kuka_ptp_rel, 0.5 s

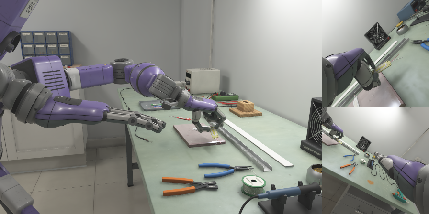R joints 114 33 -48 99 -114 66 -167, 650 -33 909, 27 25 -93, 68 63 37, 28, tips 55 104 74, 26 140 101, 5 153 102, -18 144 97. L joints -35 109 72 100 37 -65 72, 650 449 810, 25 27 -93, -83 -43 -35, 7, tips 18 -31 107, 18 -61 108, 6 -45 63, -10 -42 56. Torso joints 189. Camera 964 -346 1111, -53 81 -25, 84 55 -1

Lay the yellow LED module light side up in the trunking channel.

R: GRIP(27.8)
L: PTP_REL {A1 -3.28, A2 20.39, A3 0.43, A4 -39.33, A5 20.42, A6 -0.30, A7 -14.18}
L: GRIP(0.0)
